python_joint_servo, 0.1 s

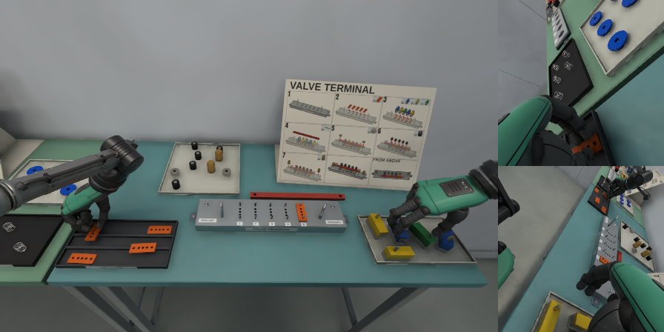R joints 43 71 -30 119 106 -78 -47, 393 -214 111, 0 -1 -100, 8 100 -1, 68, tips 15 5 124, 24 89 126, 6 89 125, -10 40 66, -21 39 60. L joints 112 65 -126 88 68 -98 115, 448 507 25, -24 1 -97, 11 -99 -4, 9, tips 16 -38 123, 23 -61 125, 6 -62 124, -10 -40 60, -21 -40 54. Torso joints 243. Base. Camera 121 160 535, 73 -3 -68, -1 -100 4
right.servo_j([0.744, 1.245, -0.524, 2.080, 1.856, -1.357, -0.819])
right.gripper.move(0.068)
right.move_thumb(0.015, 0.005, 0.124)
right.move_index(0.024, 0.089, 0.126)
right.move_middle(0.006, 0.089, 0.125)
right.move_ring(-0.010, 0.040, 0.066)
right.move_little(-0.021, 0.039, 0.060)
left.servo_j([1.961, 1.129, -2.199, 1.537, 1.190, -1.703, 2.016])
left.gripper.move(0.009)
left.move_thumb(0.016, -0.038, 0.123)
left.move_index(0.023, -0.061, 0.125)
left.move_middle(0.006, -0.062, 0.124)
left.move_ring(-0.010, -0.040, 0.060)
left.move_little(-0.021, -0.040, 0.054)
torso.move(0.243)
base.move(0.000, 0.000, 0.000)

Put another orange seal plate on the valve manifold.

right.servo_j([0.743, 1.246, -0.523, 2.080, 1.857, -1.357, -0.819])
right.move_thumb(0.015, 0.006, 0.124)
right.move_index(0.024, 0.089, 0.125)
right.move_middle(0.006, 0.088, 0.125)
right.move_ring(-0.010, 0.041, 0.066)
left.servo_j([1.981, 1.142, -2.189, 1.551, 1.188, -1.729, 2.004])
left.gripper.move(0.004)
left.move_thumb(0.016, -0.041, 0.123)
left.move_index(0.023, -0.060, 0.124)
left.move_ring(-0.010, -0.041, 0.059)
left.move_little(-0.021, -0.041, 0.054)
